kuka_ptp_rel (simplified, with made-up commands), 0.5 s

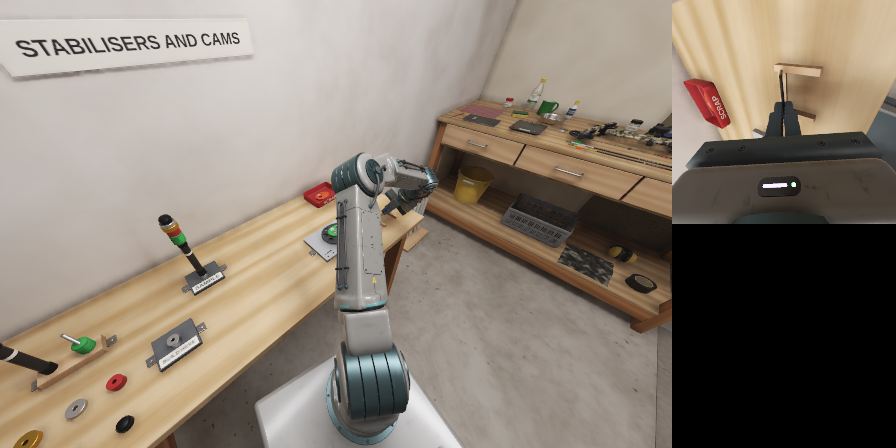R joints 23 55 -52 84 78 75 158, 514 -435 50, 48 19 -85, -82 -23 -52, 3. Torso joints 447. Base. Camera -4 108 645, 63 -37 -68, -51 -86 0

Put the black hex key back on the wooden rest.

PTP_REL {A1 0.97, A2 1.55, A3 0.07, A4 1.47, A5 1.37, A6 -0.12, A7 -2.93}
GRIP(0.2)
